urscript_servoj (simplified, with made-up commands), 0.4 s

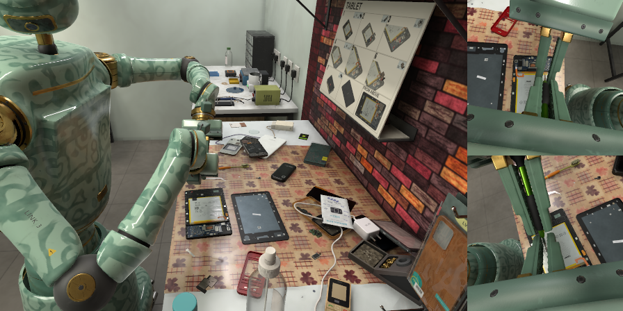R joints 56 26 -44 118 105 -101 9, 445 -5 128, 0 67 -74, 100 0 0, 8. L joints 96 44 -89 121 109 -54 -3, 444 20 150, 1 -69 -73, -100 -1 -1, 10. Torso joints 223. Base. Camera 561 -659 553, -3 87 -48, 100 5 1
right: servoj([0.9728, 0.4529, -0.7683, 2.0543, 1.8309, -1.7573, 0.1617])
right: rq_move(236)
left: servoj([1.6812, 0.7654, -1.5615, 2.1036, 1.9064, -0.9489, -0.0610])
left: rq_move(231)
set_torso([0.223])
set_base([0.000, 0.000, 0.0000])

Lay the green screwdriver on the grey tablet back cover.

right: servoj([0.9690, 0.4592, -0.7651, 2.0552, 1.8334, -1.7556, 0.1554])
right: rq_move(234)
left: rq_move(255)
set_base([0.000, 0.000, -0.0002])
